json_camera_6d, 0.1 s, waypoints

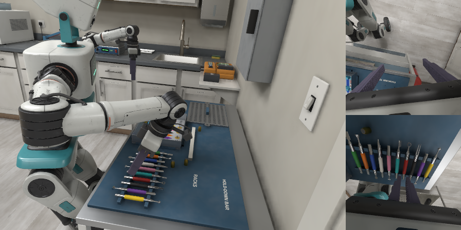R -125 171 716, -48 77 42, -14 41 -90, 15. L -248 -247 1381, -7 91 42, -22 -42 88, 128. Base. Camera 533, 7 -91 -42
{"right": {"position": [-0.125, 0.171, 0.716], "rotation": [0.864, 0.494, 0.094, -0.137, 0.411, -0.901], "gripper": 0.015}, "left": {"position": [-0.248, -0.247, 1.381], "rotation": [-0.973, 0.028, -0.231, -0.221, -0.422, 0.879], "gripper": 0.128}, "base": [0.000, 0.000, 0.000]}

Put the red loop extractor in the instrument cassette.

{"right": {"position": [-0.126, 0.189, 0.724], "rotation": [0.866, 0.491, 0.095, -0.132, 0.408, -0.903], "gripper": 0.015}, "left": {"position": [-0.248, -0.247, 1.381], "rotation": [-0.973, 0.028, -0.231, -0.221, -0.422, 0.879], "gripper": 0.128}, "base": [0.000, 0.000, 0.001]}
